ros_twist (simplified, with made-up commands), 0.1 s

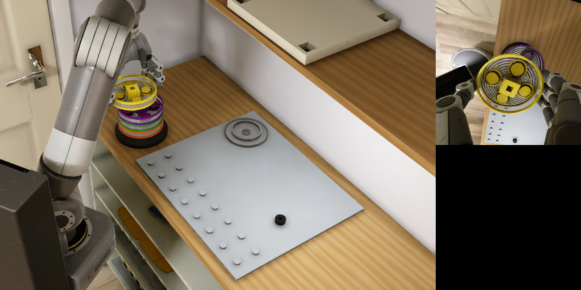R 534 77 194, -1 0 -100, 93 -37 0, 129, tips 0 -75 177, 30 72 179, 0 78 178, -30 74 179. Base. Camera -702 -698 1283, 69 28 -67, 41 -91 4

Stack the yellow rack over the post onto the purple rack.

twist: {linear: {x: 0.115, y: 0.002, z: -0.008}, angular: {x: 0.03, y: -0.01, z: -0.06}}
gripper: {position: 0.115}
thumb: {thumb_x: 0.000, thumb_y: 0.000, thumb_z: 0.000}
index: {index_x: 0.000, index_y: 0.000, index_z: 0.000}
middle: {middle_x: 0.000, middle_y: 0.000, middle_z: 0.000}
ring: {ring_x: 0.000, ring_y: 0.000, ring_z: 0.000}
cmd_vel: {linear: {x: 0.000, y: 0.000}, angular: {z: 0.00}}
